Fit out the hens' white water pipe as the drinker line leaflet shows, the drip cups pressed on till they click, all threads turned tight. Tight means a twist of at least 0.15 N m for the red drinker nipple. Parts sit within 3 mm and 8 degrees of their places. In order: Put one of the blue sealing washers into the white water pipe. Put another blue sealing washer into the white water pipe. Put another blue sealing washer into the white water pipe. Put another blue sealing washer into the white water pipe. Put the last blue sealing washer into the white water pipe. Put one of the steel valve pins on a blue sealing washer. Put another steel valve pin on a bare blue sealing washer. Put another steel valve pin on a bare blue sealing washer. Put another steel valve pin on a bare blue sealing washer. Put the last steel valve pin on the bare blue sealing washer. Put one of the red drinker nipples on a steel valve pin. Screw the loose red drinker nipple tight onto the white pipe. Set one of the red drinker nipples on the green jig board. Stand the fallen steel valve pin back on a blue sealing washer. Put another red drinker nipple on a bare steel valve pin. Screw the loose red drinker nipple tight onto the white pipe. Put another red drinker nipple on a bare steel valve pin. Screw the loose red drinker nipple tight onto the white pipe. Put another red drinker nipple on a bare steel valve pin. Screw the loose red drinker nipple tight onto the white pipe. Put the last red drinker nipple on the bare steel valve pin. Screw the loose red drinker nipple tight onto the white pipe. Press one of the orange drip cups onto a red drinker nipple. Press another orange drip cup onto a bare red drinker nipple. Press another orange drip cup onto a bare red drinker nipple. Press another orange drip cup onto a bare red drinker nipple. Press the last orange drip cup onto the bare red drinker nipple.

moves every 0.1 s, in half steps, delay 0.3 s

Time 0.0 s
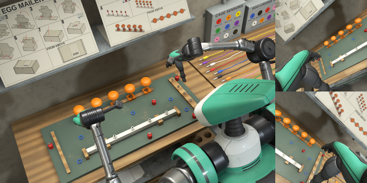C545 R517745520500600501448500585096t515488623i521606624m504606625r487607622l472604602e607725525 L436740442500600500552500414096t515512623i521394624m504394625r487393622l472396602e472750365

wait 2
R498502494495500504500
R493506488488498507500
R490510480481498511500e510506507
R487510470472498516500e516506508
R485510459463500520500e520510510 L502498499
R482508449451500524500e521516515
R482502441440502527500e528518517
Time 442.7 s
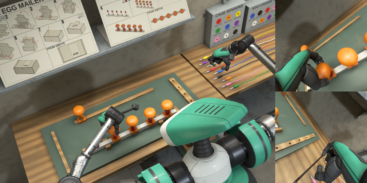C545 R573780562500600500420500559018t517524607i517570608m506544574r490540566l479539559e644765491 L445794485501600498548497413047t515487624i524425625m505424624r490457556l478458551e416759390

L503498500
L503492500
L503488500
L503488500
hold
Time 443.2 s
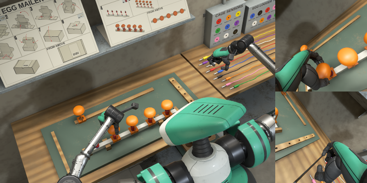C545 R573780562500600500420500559018t517524607i517570608m506544574r490540566l479539559e643765491 L445794485502600496548496412047t515486624i524425625m505423625r490457556l478458551e416759390

L502496499
hold
Lt502472494i498513497m501513496
L502502499t500490499i499505499m500505499
L500508500t500501500i500499500m500499500
L500508500t500501500i500499500
Lt500501500i500498500m500498500
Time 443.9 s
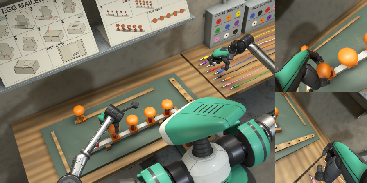C545 R573780563500600500420500559018t517524607i517570608m506544574r490540566l479539559e644765491 L445792485502600496548496412047t515486624i524424625m505423625r490457556l478458551e416758391

Lt500501500i500498500m500498500
L500496500t500505500i500494500m500494500r500501501l500501501
L500492500t501509500i500490500m501490500r500500503l500502504
L500484500t501506500m501492500r500501504l500501503
L494468505t500502500m501496500r500502507l501502503
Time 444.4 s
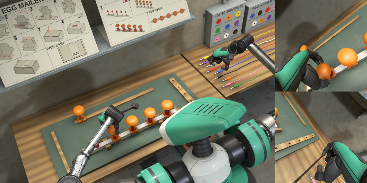C545 R573780562500600500420500559018t517524607i517570608m506544574r490540566l479539559e644765491 L446793485502600496548496412054t514490624i524421625m505420625r490457556l478458551e416759390

L481454514t500499500l501502503
L455460533r500501504
L433476550r500500502e503486525
L418494561501502502500r500500502l501500502
L415504563504502502500
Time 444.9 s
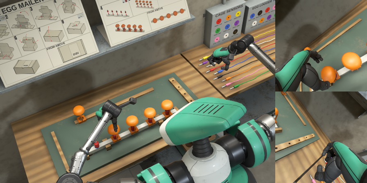C545 R573780562500600500420500559018t517524607i517570608m506544574r490540566l479539559e644765491 L443786487502600496548496412069t515495624i524412625m506411625r490460564l479462556e417757392

L415510563
L415512563l500499501
L416512562504500502500e507498542
L416512562
L418512561
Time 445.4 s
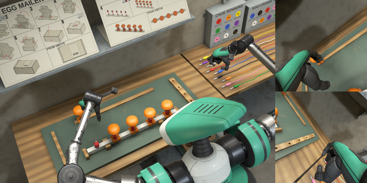C545 R573780562500600500420500559018t517524607i517570608m506544574r490540566l479539559e644765491 L422785503502600497547497412068t515495624i524412625m506411625r490460566l479462559e417756400

L424518559504500502500
L441522544
L461522529
L482514513
hold
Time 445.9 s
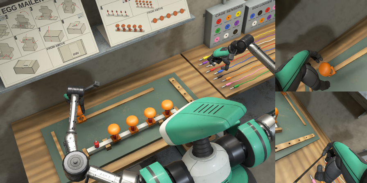C545 R573780563500600500420500559018t517524607i517570608m506544574r490540566l479539559e644765491 L401789519501600499547499412068t515495624i524412625m506411625r490460566l479461559e419756413

hold
hold
L502520496t500497500i500502500m500501500
L504536495t500490500i499505500m500505500r500500498l500500499
L502538496498498501500t500496500i500502500m500502500r499500500l500499500
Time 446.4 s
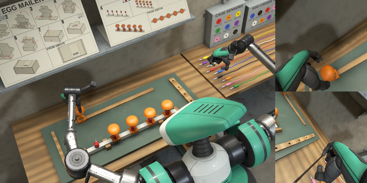C545 R573780562500600500420500559018t517524607i517570608m506544574r490540566l479539559e644765491 L398791521500600500547500412068t515495624i524412625m506411625r490460566l479461559e420758417

L502526499t500501500i500499500r500500501l500500501e499500496
L502514499r500500501l500500501
Lm500499500
hold
Lt500501500
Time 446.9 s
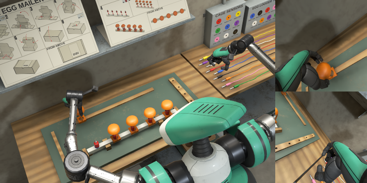C545 R573780563500600500420500559018t517524607i517570608m506544574r490540566l479539559e644765491 L398799521500600500548500412062t515491624i524414625m506414625r490460566l479461560e419760415

Lt500497500i500503500m500503500
Lt500495500i500505500m500505500
Li500505500
Lt500496500i500505500m500505500
Lt500496500i500505500m500505500
Lt500496500i500505500m500505500
Lt500501500i500505500m500499500
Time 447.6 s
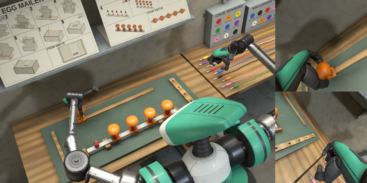C545 R573780563500600500420500559018t517524607i517570608m506544574r490540566l479539559e644765491 L398799521500600500548500412056t515489624i524417625m506417625r490460566l478461560e419759415

Lt500488499i499505500m500505499r500500499l501500499
Lt502475495i499510498m500511497r500500497l501500497
Lt503464491i498515497m500516496
L500496500i498516497r500500497l501500497
L500482500t503466491i498519496m500519495r500500497l501500497
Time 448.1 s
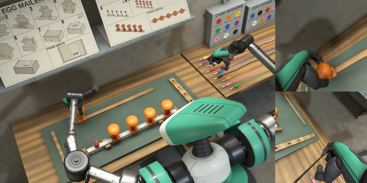C545 R573780563500600500420500559018t517524607i517570608m506544574r490540566l479539559e644765491 L398798521500600500548500412051t515488625i524422626m506421625r490460566l479461560e419759415

L502464493t502467491
L513452468r500500497l500500498
L525448439t502466490r500500497l500500498
L534448418
L539454409t503466490m499516495r500499497l500499498
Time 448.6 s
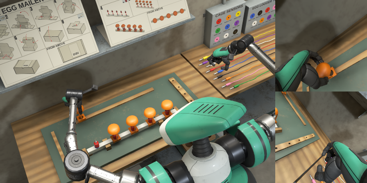C545 R573780563500600500420500559018t517524607i517570608m506544574r490540566l479539559e644765491 L398795520500600500548500412044t515483624i524424625m506423625r490460561l479461555e419758415

L541462405e493502413
L543462406e496504418
L541464405499502498500e500510420
L543464403r499499499l500499499e504512425
L543472403499500498500
